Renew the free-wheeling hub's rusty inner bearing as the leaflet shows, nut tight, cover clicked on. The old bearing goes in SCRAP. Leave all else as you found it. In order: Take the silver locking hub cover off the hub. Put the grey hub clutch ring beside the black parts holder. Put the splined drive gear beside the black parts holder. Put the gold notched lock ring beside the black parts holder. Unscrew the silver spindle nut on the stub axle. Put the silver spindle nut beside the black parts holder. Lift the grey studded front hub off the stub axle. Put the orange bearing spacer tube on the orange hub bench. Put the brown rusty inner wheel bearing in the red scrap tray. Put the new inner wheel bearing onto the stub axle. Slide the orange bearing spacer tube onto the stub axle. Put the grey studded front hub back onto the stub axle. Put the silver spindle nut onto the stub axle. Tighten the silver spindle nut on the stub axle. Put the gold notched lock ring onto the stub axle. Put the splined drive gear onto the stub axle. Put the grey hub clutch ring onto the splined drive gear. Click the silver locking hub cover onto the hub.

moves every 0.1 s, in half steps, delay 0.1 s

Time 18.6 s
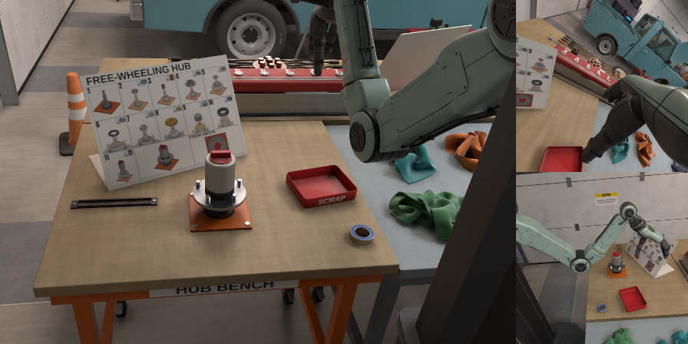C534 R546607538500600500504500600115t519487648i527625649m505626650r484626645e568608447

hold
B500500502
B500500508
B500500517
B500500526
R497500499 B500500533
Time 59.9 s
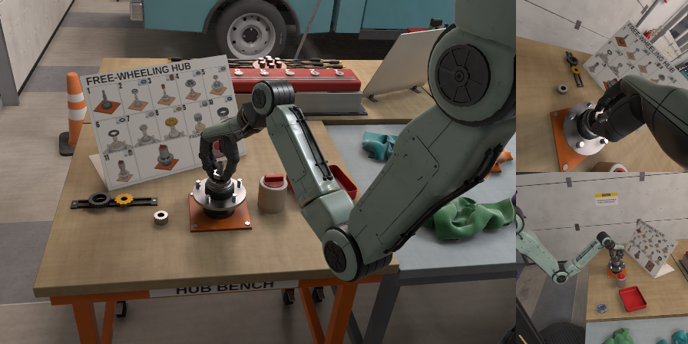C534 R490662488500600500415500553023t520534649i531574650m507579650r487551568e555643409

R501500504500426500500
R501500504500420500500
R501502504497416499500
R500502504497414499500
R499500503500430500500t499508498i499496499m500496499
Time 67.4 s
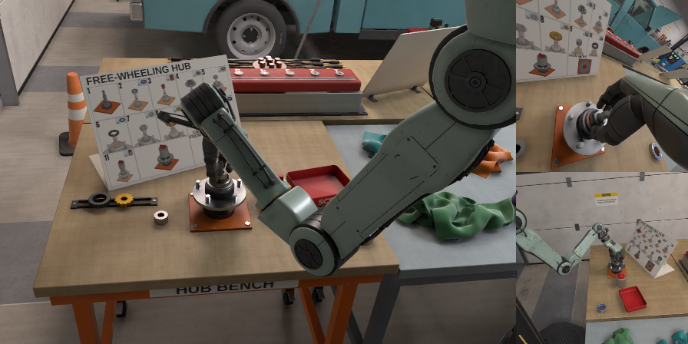C534 R490661489499600501547500588039t519527648i531585650m508585649r487548579e541640407

R500500500
Rt500504500i500496500m500496500
Rt500503500i500496500m500496500
Rt500503500m500496500
R500500500t500503500i500496500m500499500
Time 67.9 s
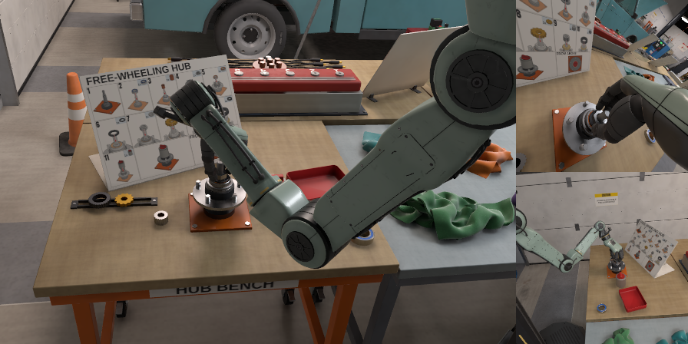C534 R490661489500600500555500583028t519532648i531579650m508579650r487548579e537638409

R500500500500488500500t500498500i500496500m500501500
R500500500500456500500t500498500
R500500500500430500500t500504499i500499499m500497499
R501500497500424500500t501512498i499497499m500494498r500501497
R499500498500428500500t501517496i499493498m499491497r500500496
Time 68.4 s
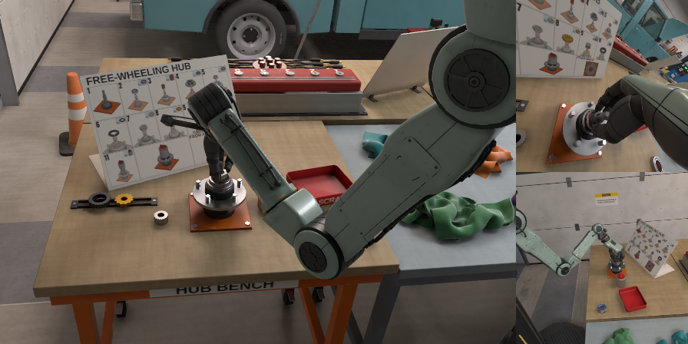C534 R490661489501600500514500599026t520533648i531578650m508578649r487548579e546642404

R499500498501432502500
R500500500501434502500t500514496i499492498r500500497
R501500502501438502500r500500497
R501500502501440502500t499514496r500500497
R501500502500440500500i499494498m500493498r500501497
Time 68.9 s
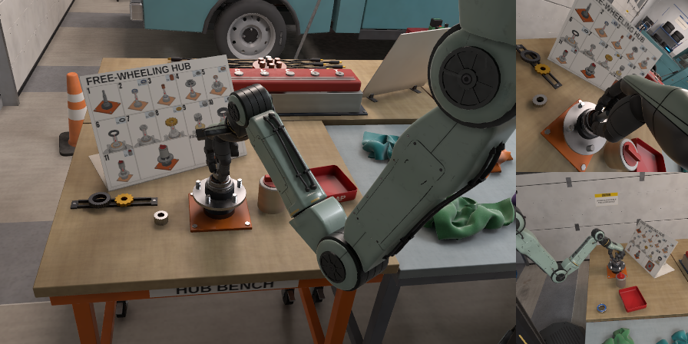C534 R490661488500600500454500589023t521535648i531576649m507577649r487548573e554644403

R501500502500438500500r500501497
R501500502499438503500
R501500502498436501500r500501497
R501500502498432501500
R501500502498428501500
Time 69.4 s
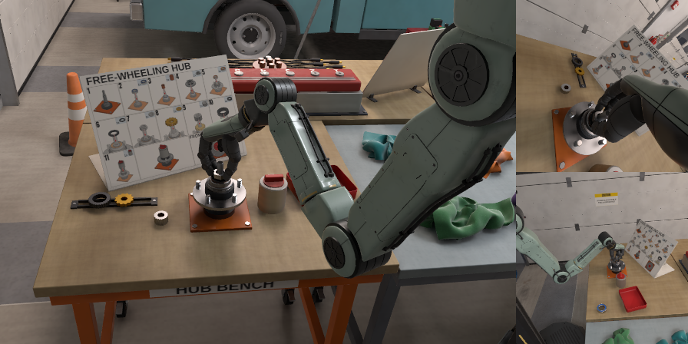C534 R490661488501600500411500545022t521535648i531576649m507577649r487550569e555642411

R499500503500422500500t498514496r499502499
R499500503500418500500
R499500503498414501500
R499500503498420501500t498510497i499496499m500495498
R499500503498452501500t500503500i500499500m500499500r500499500
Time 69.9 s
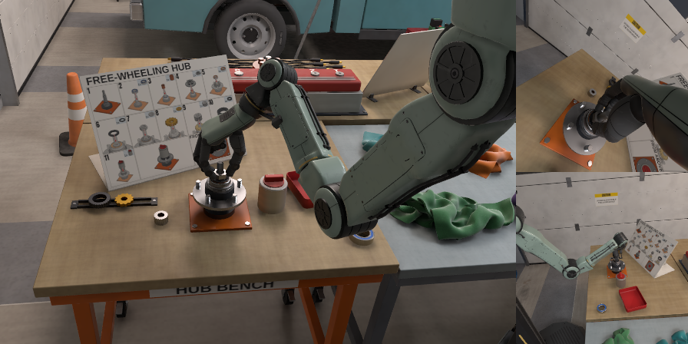C534 R491661488500600501403500477023t520535648i531576649m507577649r486552568e552635425

R498500501497482499500t500499500i500501500m500501500
R498500501499494498500
R498500501500504500500t499500500i500501500m500501500
R498500501500540500500t499500500i500501500m500501500
R500500500500574500500t499498500i500504500m500504500
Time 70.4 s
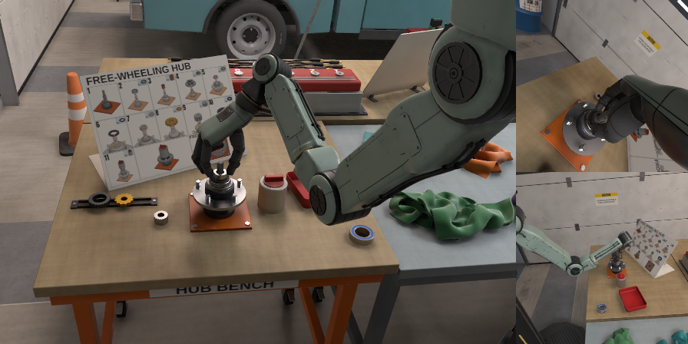C534 R490661489501600500403501475027t521532649i531578649m507578649r486551568e551634427

R501500497500584500500t499495500i500507500m500506500r501499504
R499500498501584502500t500494500i499508500m500506500r501498507
R500500500501580502500t500497500i500504500r501497508
R500500500500576500500t500499500m501502500r500499507
R500500500502570499500r500500505
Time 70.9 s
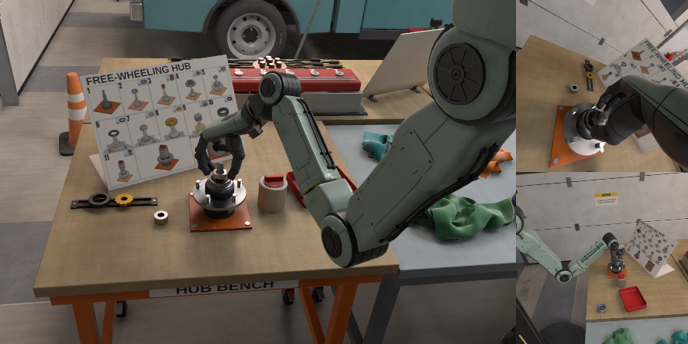C534 R490661489500600499411500545039t520527649i531586649m507585650r487548575e555641413

R500502500502566499500
R499500498502564499500r500500502
R499500498502562499500
R500502500499560498500
R500502500499560498500
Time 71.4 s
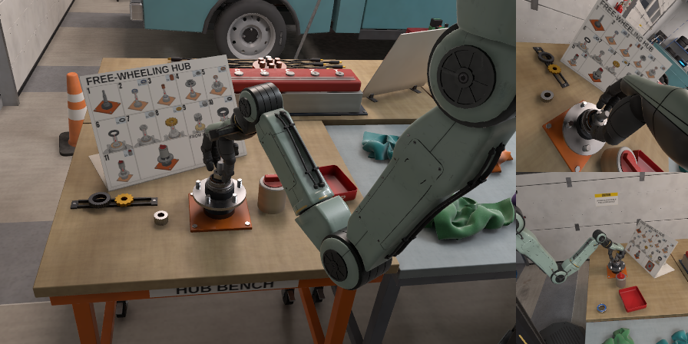C534 R490661489499600500454500589039t520527649i531585649m508585649r487549580e554644403

R498500501501562497500
R499500498501564497500
R499500498500568500500
R497500499500572500500
R498500501499578498500
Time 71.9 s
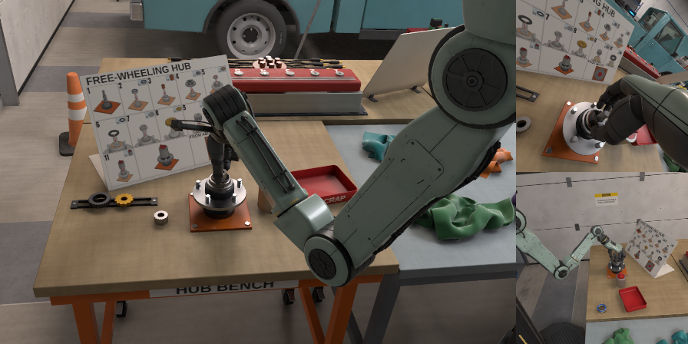C534 R490661489499600500523500597039t520527649i531585649m508585650r487549580e545642405

R497500499499576496500t500502500m500499500
R498500501499546496500t500505500i500497500m500496500
R500498500499512498500
Rt499504500m500496500
Rt499504500i500497500m500496500
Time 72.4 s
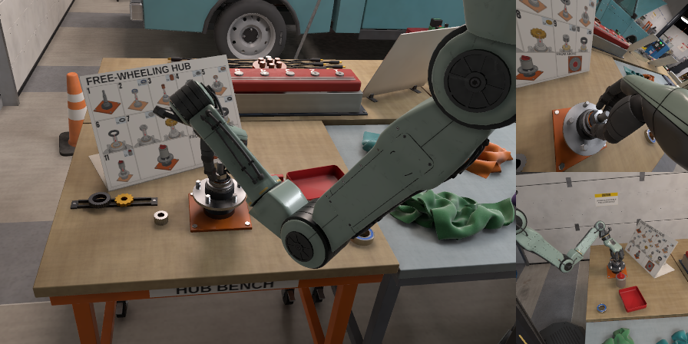C534 R490661489500600501555500583031t520531649i531582649m508582649r487549580e537638409

Rm500496500
R498502501t500499500i500497501m500496500
Ri500497501m499500500
Ri500496500m500501500
R500500500500480500500i500494500
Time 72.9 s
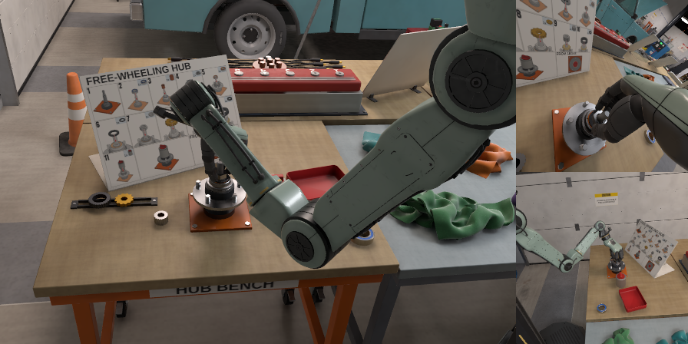C534 R490661489500600500555500583028t519531649i531578650m508579650r487549580e537638409

R500500500500446500500i499494500
R499500498500428500500t501506499i499497499m500497499r500500499
R500500496500426500500t501513497i498495497m500494498r500500496
R501500497500428500500t501517496i499493497m499492498
R500500500501432502500i499492497r500500496
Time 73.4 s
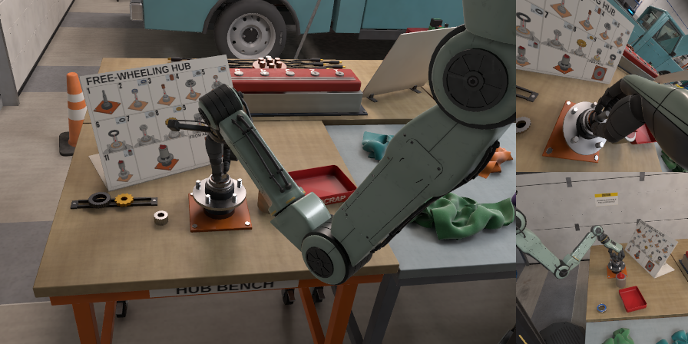C534 R490661488501600500496500600023t521535648i531576650m508578649r487549577e548643403

R503498501501436502500i499491498m500493498r500500497
R503498501501438502500r500500497
R503500501501440502500t499514496r500500497
R503500501500440500500r500501497
R501500502498438501500
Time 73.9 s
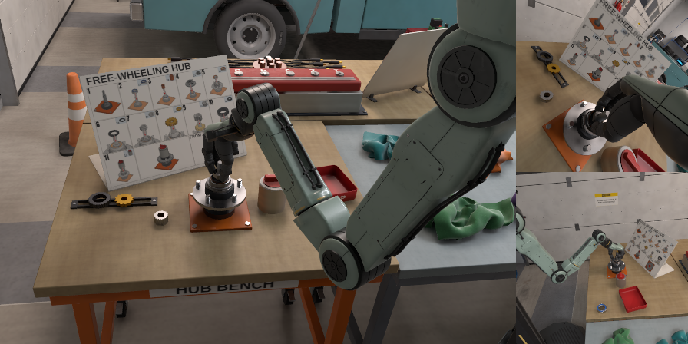C534 R490661488501600501446500584022t521535648i531575650m508577649r487549572e554644403

R501500502498436501500r500501497
R501500502501434502500
R501500502501432502500i499493498r500501497
R501500502498426501500
R501500504497420499500
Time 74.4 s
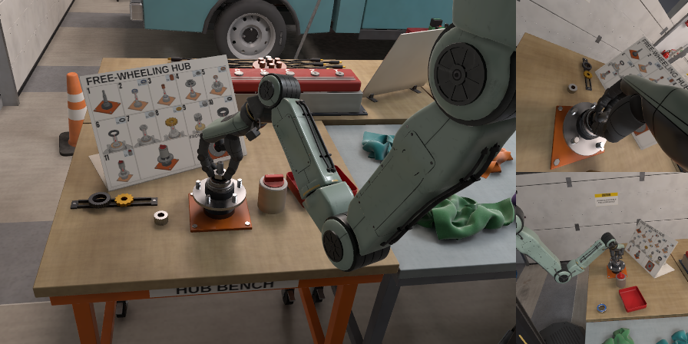C534 R490661488500600501404500528022t520534648i531574650m508577649r487551568e555641415

R501500504497418499500t499515496i499494498r499501499
R499500503498414501500
R499500503498428501500t499508498i499497499m500496499
R499500503500462500500t500501500i500500501m500499500r501499501
R498500501500486500500t500499500i500501500m500501500
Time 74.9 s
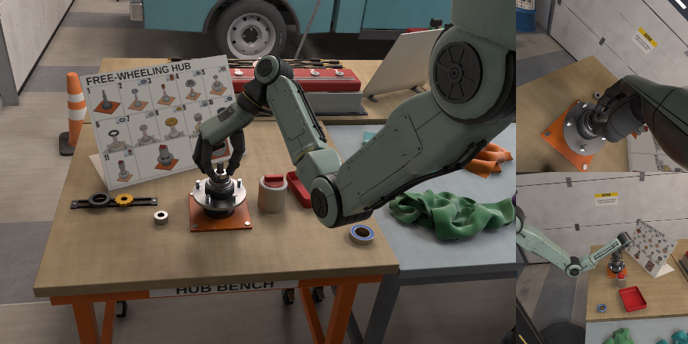C534 R491661488500600500406500465023t521534648i531575650m508577649r486552567e550633429

hold
R498500501499514498500t499500500i500501500m500502500
R498500501500552500500t499500500i500502500
R500500500500580500500t499496500i500505500m500505500
R501500497500586500500t499494499i499509499m500506500r500499505
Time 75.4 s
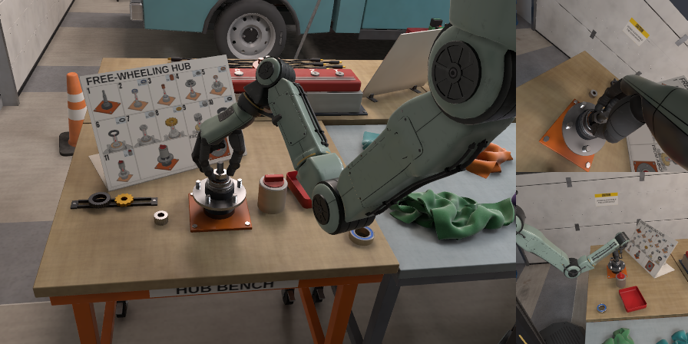C534 R490661489501600500400501497029t520531649i532579650m508580650r487550568e553637423

R500500500501582502500t499494500i499510500r500499506
R500500500503578501500t500498500i499505500r500499507
R500500500502574499500r499499507
R500500500502568499500t500501500i500498500
R500500500502564499500
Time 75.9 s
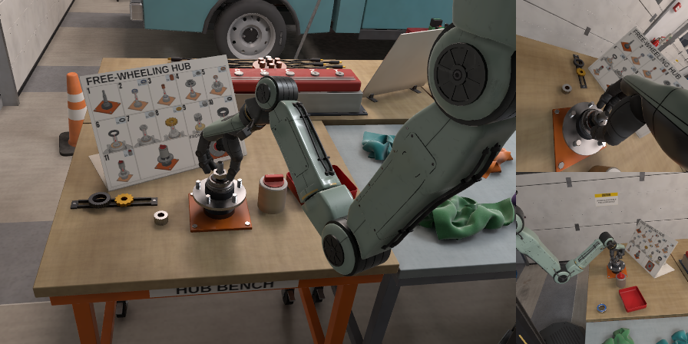C534 R490661489500600500424500565040t520527649i530586650m508585650r486548578e555643407

R499502498500562500500r500500502
R499500498500562500500
R500500500501562497500
R500500500501562497500
R497500499502562499500
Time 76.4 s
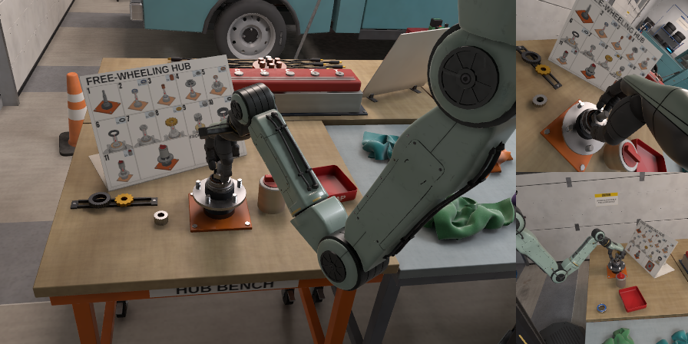C534 R491661489500600500475500597039t520527649i531585650m508585650r486548580e552644403

R497502499499564498500
R499502498499568498500
R498500501499574498500
R497500499499580498500
R499500498499568498500t500502500i500498500m500498500
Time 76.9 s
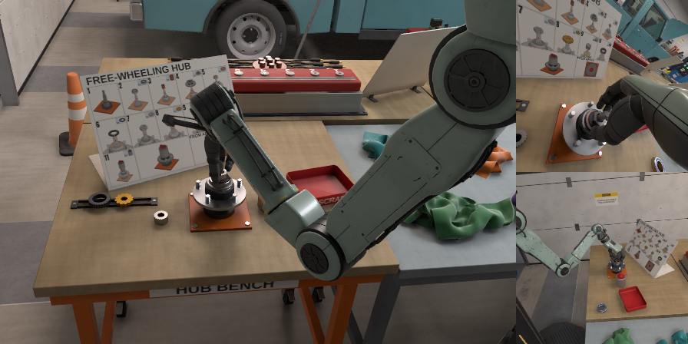C534 R490661489499600500542500591039t520527649i531585650m508585650r486548580e540640407

R497498499499534498500t500505500i500496500m500495500
R500498500i500496500
Rt500504500i500496500m500495500
Rt500504500i500496500m500495500
Ri500496500m500495500
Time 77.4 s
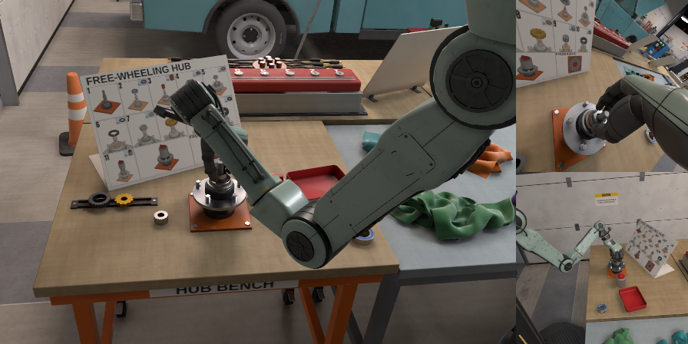C534 R490661489500600500555500583029t520532649i531580650m508580650r486548580e537638409

Rt499500500i500496500m500501500
R500502500500486500500t500501500i500499500m500498499
R497502499500454500500t501508498i499497499m499495498r500500498
R497500499500428500500t501514496i499495498m499492497r500500496
R499498498500424500500t501516496i499492498m499491497
R502498499500428500500m500492497r500500496
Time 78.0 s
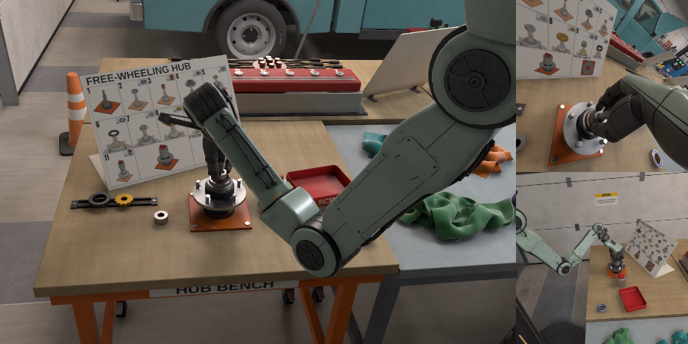C534 R490661489500600500520500598023t521535648i530577649m508578650r486548577e546642404

R502498499501432502500m500492497r500500497
R503498501501436502500t498514496r500500497
R503498501501438502500r500501497
R503498501501438502500
R501498502500438500500r500501497
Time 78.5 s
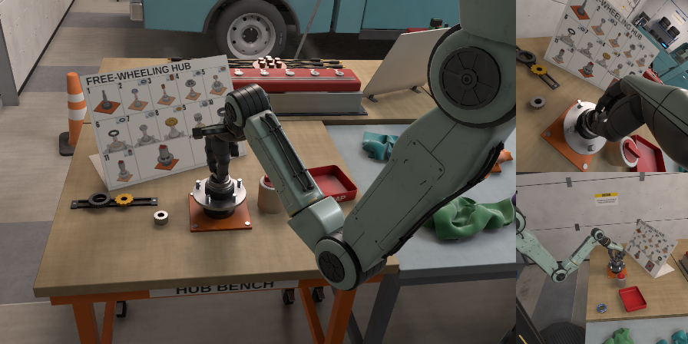C534 R490661488501600500463500593022t522535648i531576650m508577649r486549573e553644403

R501498502500440500500
R501498502501438502500r500501497
R501498502499434503500
R501498502498432501500
R501500502500428500500t497514496r500501498
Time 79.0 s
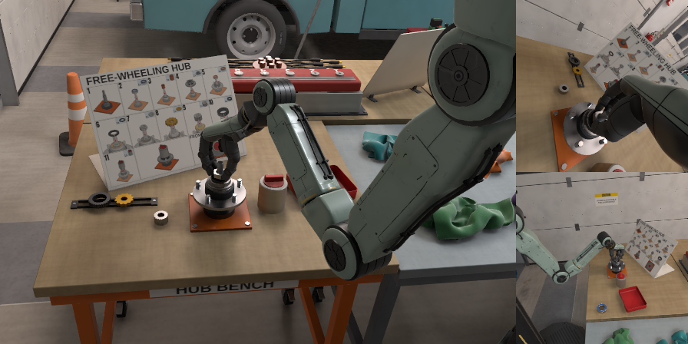C534 R490661488500600500413500550022t521535648i531576650m508577649r486550569e555642411

R499500503500422500500
R499498503498418501500
R499498503498414501500
R499500503498422501500t498509498i499497499m500495499
R497498503498454501500t500502500i500499500m500499500
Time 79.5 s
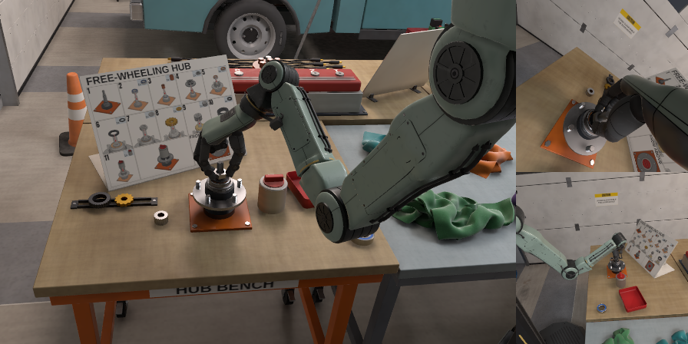C534 R491661488500600501403500476022t521535648i531576649m508577649r486551567e551633428

R496498501499484498500t500499500i500501500m500501500
R498500501500494500500
R498500501500508500500i500501500m500502500
R499500503500544500500t499500500i500502500m500502500
R498500501500576500500t499497500i500505500m500504500
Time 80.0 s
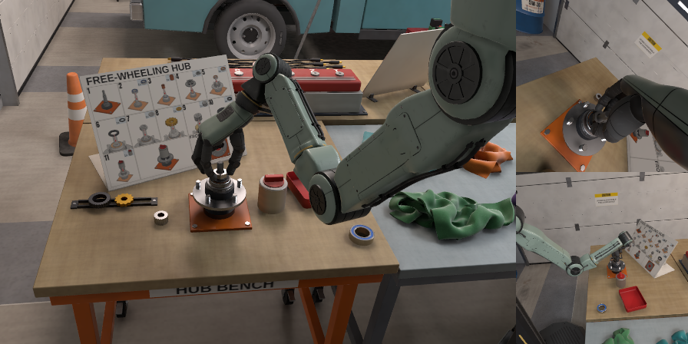C534 R490661488500600500406500465026t521532649i531577650m508578650r486551567e550632430

R501500497500586500500t499495500i500508500m500505500r500498505
R502500499500584500500t499494499m500505500r500499506
R500500500500580500500t499497500i500504500r500499506
R500500500502574499500r500499507
R500500500502570499500r500499506
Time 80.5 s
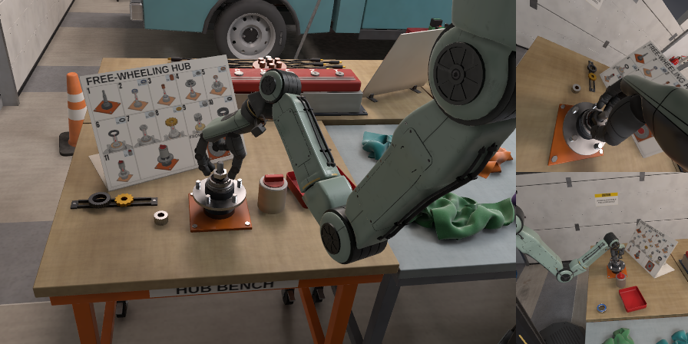C534 R490661489500600499411501546040t520526648i531586650m508585650r486550573e555642410

R499500498502566499500m501500500r500499505
R499500498502562499500
R500500500502562499500
R500500500502562499500r500500501
R498502501502562499500
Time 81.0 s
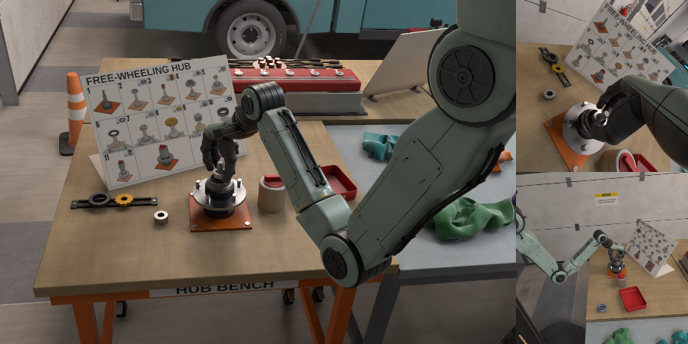C534 R491661489500600500455500589040t519527649i531586650m509585650r486549579e553644403

R498502501499562498500
R499500498499564498500
R499500498499568498500
R497500499499572498500
R497500499499578498500
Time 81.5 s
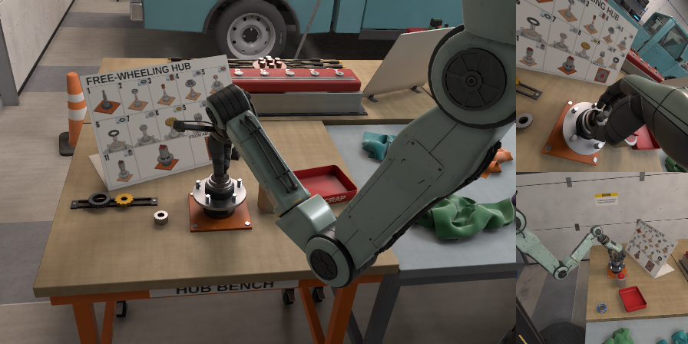C534 R491661489499600500510500599040t519527649i531586650m509585650r486549580e547642404

R497500499499574498500t500502500i500499500m500498500
R498498501499542498500t500505500i500496500m500495500
R500498500t500505500
Rt500505500i500496500m500495500
R502500499t500504500i500496500m500495500
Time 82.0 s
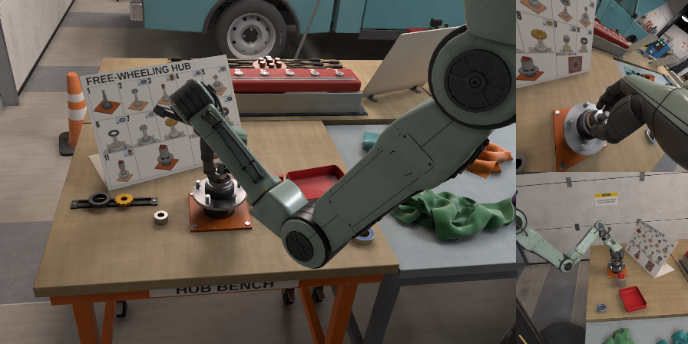C534 R490661489499600500555500583031t520531649i531582650m509581650r486549580e537638409

Rt500504500i500496500m500495500
Rt500499500i500496500m499500500
Ri500496501m500501500
Rt500502499i500501500m500498499
R500502500500478500500t501509498i499498499m500495498r500500499
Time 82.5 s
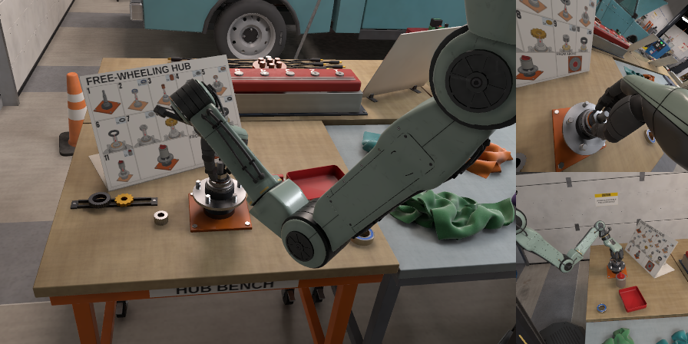C534 R490661489500600500555500583028t519532649i531578651m508579650r486549580e537638409

R500502500500444500500t501514497i499496498m500493498r500500496
R500500500500426500500i499494498
R499500498500424500500t501513497m500493498r500500496
R498500501501428502500t501514496i499493498m500492497r500500497
R498500501501434502500t501516496i499492498m499491497r500500497
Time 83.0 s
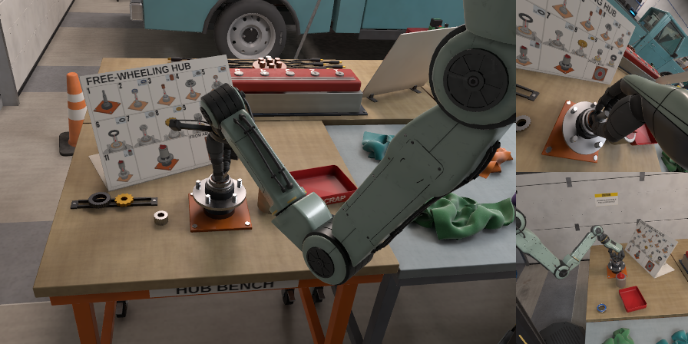C534 R490661489501600500495500600024t520534648i531577649m508577650r486549575e549643403

R499500498501438502500r500501497
R499500498501438502500i499493498r500501497
R498500501501440502500m500492497r500501497
R498500501500440500500
R500500500500440500500r500501497
